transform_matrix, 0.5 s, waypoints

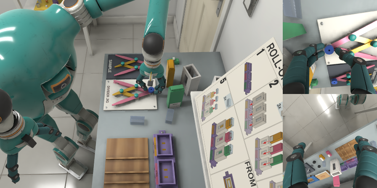R 340 -278 210, 0 0 -100, 0 100 0, 126, tips 0 -75 146, 12 74 147, -12 74 147. L 449 175 41, 1 -3 -100, -94 -34 0, 27, tips 0 22 146, 12 -22 147, -12 -21 147. Base. Camera 707 -352 823, -29 50 -81, 87 49 -1
right matrix: -1.000 0.000 0.000 0.340 0.000 1.000 0.000 -0.278 0.000 0.000 -1.000 0.210; gripper: 0.126; thumb: 0.000 -0.075 0.146; index: 0.012 0.074 0.147; middle: -0.012 0.074 0.147
left matrix: 0.343 -0.939 0.005 0.449 -0.939 -0.343 -0.026 0.175 0.027 0.004 -1.000 0.041; gripper: 0.027; thumb: 0.000 0.022 0.146; index: 0.012 -0.022 0.147; middle: -0.012 -0.021 0.147
base: 0.000 0.000 0.000

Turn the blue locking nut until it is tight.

left matrix: 0.891 -0.453 0.001 0.453 -0.453 -0.891 0.011 0.172 -0.004 -0.011 -1.000 0.045; middle: -0.012 -0.022 0.147
